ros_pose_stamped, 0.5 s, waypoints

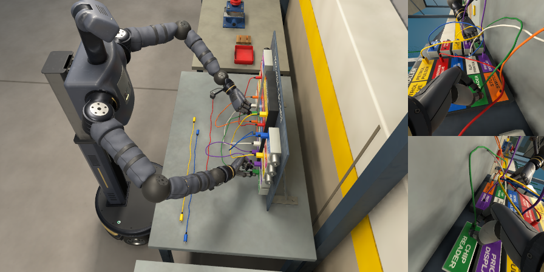R 660 -223 77, 90 -7 -44, 5 100 -6, 4, tips 18 34 124, 16 61 126, 6 45 63, -10 43 56, -22 42 51. L 669 76 143, 80 -10 -60, 4 99 -12, 0, tips 20 -37 126, 17 -52 126, 7 -45 63, -10 -43 56, -22 -42 51. Base. Camera 435 -960 1260, 0 62 -78, 100 -1 0
right_pose: {position: {x: 0.6603, y: -0.2233, z: 0.0773}, orientation: {x: 0.005, y: 0.847, z: -0.036, w: 0.530}}
right_gripper: {position: 0.0037}
right_thumb: {thumb_x: 0.0176, thumb_y: 0.0343, thumb_z: 0.1244}
right_index: {index_x: 0.0160, index_y: 0.0613, index_z: 0.1259}
right_middle: {middle_x: 0.0060, middle_y: 0.0448, middle_z: 0.0632}
right_ring: {ring_x: -0.0097, ring_y: 0.0428, ring_z: 0.0559}
right_little: {little_x: -0.0216, little_y: 0.0422, little_z: 0.0512}
left_pose: {position: {x: 0.6693, y: 0.0758, z: 0.1430}, orientation: {x: -0.008, y: 0.894, z: -0.061, w: 0.445}}
left_gripper: {position: 0.0000}
left_thumb: {thumb_x: 0.0196, thumb_y: -0.0370, thumb_z: 0.1256}
left_index: {index_x: 0.0171, index_y: -0.0518, index_z: 0.1258}
left_middle: {middle_x: 0.0065, middle_y: -0.0454, middle_z: 0.0628}
left_ring: {ring_x: -0.0101, ring_y: -0.0428, ring_z: 0.0560}
left_little: {little_x: -0.0221, little_y: -0.0417, little_z: 0.0507}
base: {forward: 0.0000, left: 0.0000, turn_left: 0.000}

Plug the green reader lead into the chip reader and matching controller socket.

right_pose: {position: {x: 0.6644, y: -0.2234, z: 0.0737}, orientation: {x: 0.005, y: 0.849, z: -0.037, w: 0.527}}
right_gripper: {position: 0.0000}
right_thumb: {thumb_x: 0.0156, thumb_y: 0.0322, thumb_z: 0.1233}
right_index: {index_x: 0.0157, index_y: 0.0613, index_z: 0.1239}
right_middle: {middle_x: 0.0061, middle_y: 0.0437, middle_z: 0.0690}
right_ring: {ring_x: -0.0097, ring_y: 0.0408, ring_z: 0.0641}
right_little: {little_x: -0.0206, little_y: 0.0402, little_z: 0.0572}
left_pose: {position: {x: 0.6772, y: 0.0821, z: 0.1429}, orientation: {x: -0.012, y: 0.889, z: -0.046, w: 0.456}}
left_gripper: {position: 0.0003}
left_thumb: {thumb_x: 0.0171, thumb_y: -0.0587, thumb_z: 0.1176}
left_index: {index_x: 0.0204, index_y: -0.0318, index_z: 0.1173}
left_middle: {middle_x: 0.0065, middle_y: -0.0446, middle_z: 0.0633}
left_ring: {ring_x: -0.0102, ring_y: -0.0429, ring_z: 0.0559}
left_little: {little_x: -0.0212, little_y: -0.0410, little_z: 0.0514}
base: {forward: 0.0002, left: 0.0000, turn_left: -0.001}
